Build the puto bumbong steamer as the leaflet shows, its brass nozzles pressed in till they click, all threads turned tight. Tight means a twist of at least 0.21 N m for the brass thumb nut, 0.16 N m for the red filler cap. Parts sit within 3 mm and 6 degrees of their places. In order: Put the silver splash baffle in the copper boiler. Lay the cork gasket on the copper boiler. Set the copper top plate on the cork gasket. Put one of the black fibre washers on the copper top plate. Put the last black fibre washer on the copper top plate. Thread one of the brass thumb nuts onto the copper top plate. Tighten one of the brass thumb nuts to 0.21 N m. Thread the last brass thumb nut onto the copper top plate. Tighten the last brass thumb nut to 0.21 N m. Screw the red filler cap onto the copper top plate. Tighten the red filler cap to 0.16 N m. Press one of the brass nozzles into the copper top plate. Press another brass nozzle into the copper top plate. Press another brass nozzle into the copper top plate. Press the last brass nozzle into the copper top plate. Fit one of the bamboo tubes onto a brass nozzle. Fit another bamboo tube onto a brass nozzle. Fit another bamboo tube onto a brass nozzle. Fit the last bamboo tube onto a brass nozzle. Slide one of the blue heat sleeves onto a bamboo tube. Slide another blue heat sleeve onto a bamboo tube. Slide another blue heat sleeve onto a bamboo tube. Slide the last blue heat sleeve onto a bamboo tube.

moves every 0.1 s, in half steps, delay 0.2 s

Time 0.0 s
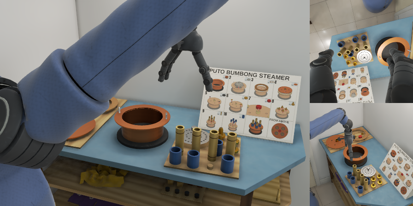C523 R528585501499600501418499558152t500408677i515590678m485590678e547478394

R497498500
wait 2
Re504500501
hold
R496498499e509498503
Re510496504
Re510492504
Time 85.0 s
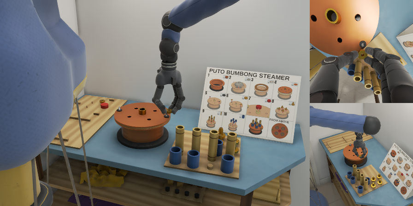C523 R515631543500600500591500541016t500480676i515519678m485519678e590488491

R488498519
R486500520
R488500516
R492498512
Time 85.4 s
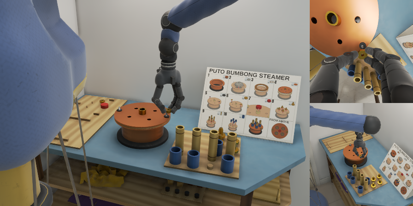C523 R515631545500600500591500541016t500480676i515519678m485519678e589488493

R496498504
R497500500
R499502499
R499502499
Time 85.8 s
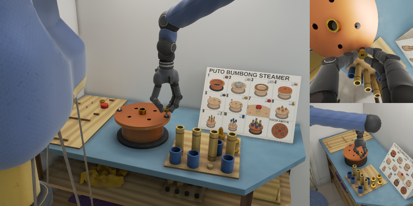C523 R513632548500600500591500541016t500480676i515519678m485519678e587489496

R497502497
R497502497
R499502499
R499502499
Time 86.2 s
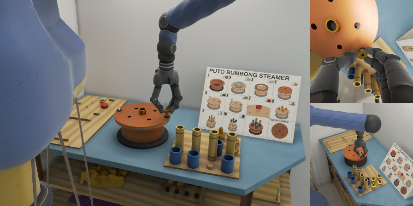C523 R513633548500600500591500541016t500480676i515519678m485519678e587489496

R497502497
hold
hold
hold
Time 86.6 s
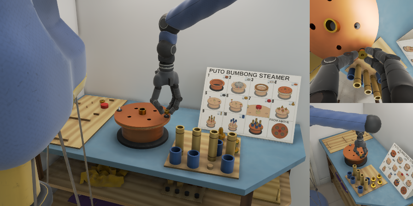C523 R513634548500600500591500541016t500480676i515519678m485519678e587490497

R499500499500504500500
R499502499500508500500t500512496
R497504497500510500500
R497504497501518499500
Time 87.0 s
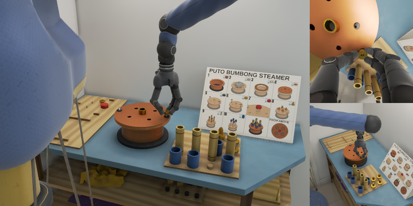C523 R513635548500600500592500539016t500480676i515519678m485519678e587490497

R497500500503548500500
R497498500501578501500e503508491
R497500500500592500500
R496500502500594500500
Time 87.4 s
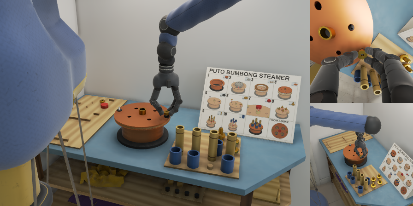C523 R513635548500600500599500513016t500480676i515519678m485518678e587492496

R499498501501592499500
R499500501501594499500e501512496
R499500501500594500500
R499498501500594500500
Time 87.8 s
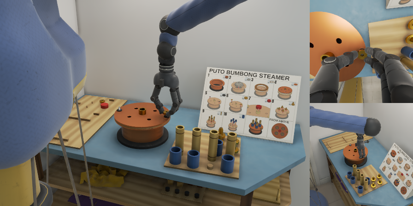C523 R513635548500600500588500453016t500480677i515519678m485518678e588494495

R500498500501594499500e503514491
R500500500501594499500
R500500500501594499500e505508491
R500498500501594499500
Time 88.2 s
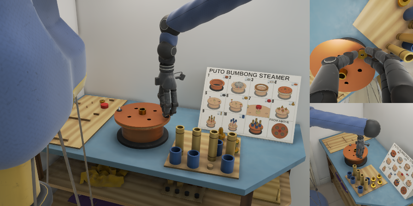C523 R514635549500600500527500404016t500480676i515519678m485518677e588496494

R501498499501594499500
R501498499503594500500e505512486
R500500497503594500500
R500500497500594500500e505506491
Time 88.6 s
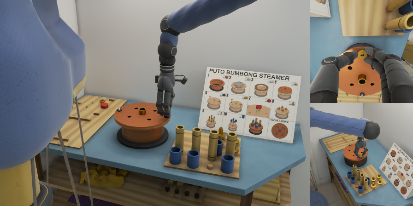C523 R514635549500600500457500410016t500480677i515519678m485518677e589499492

R500498497500592500500
R500498497501592499500
R498500496501594499500
R498500496501594499500e501510493
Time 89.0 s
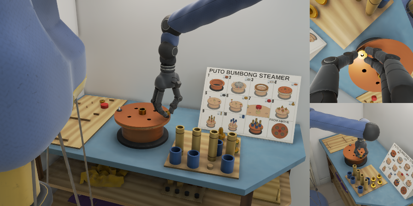C523 R515635548500600500408500460016t500480677i515519678m485518677e590500490

R498498496500594500500
R498500496500594500500e501510493
R497498494501594499500
R497498494501594499500e503506494
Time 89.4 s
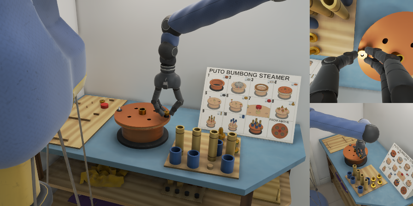C523 R515635548500600500405500530016t500480677i515518678m485518677e590502489

R496500496500592500500
R496498496500594500500
R496498496500594500500e501510493
R496500496501594499500
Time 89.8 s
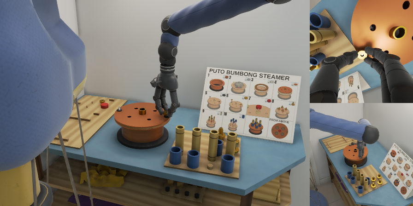C523 R514635547500600500448500585016t500479677i515518678m485518677e591504488

R494500497501594499500
R494498497500594500500e500508497
R494498497500590500500
R494500497500562500500
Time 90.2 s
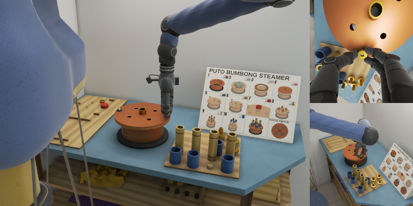C523 R514636547500600500517500599016t500480677i515518678m485518677e591506487

hold
hold
hold
Rt500507498i500493498m500494498
